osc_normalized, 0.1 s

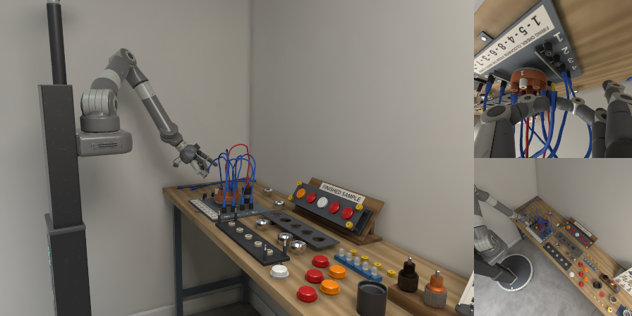R 571 88 139, 59 -31 -74, 58 81 12, 8, tips 0 -17 156, 30 100 175, 0 14 159, -30 99 175. Base. Camera -228 -1531 558, 50 84 -18, 86 -51 1

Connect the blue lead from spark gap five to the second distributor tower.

[0.039, -0.100, 0.007, -0.078, -0.039, 0.151, 1.00, 0.000, 0.000, 0.000, 0.000, 0.000, 0.000, 0.000, 0.000, 0.000, 0.000, 0.000, 0.000, 0.000, 0.000, 0.000]
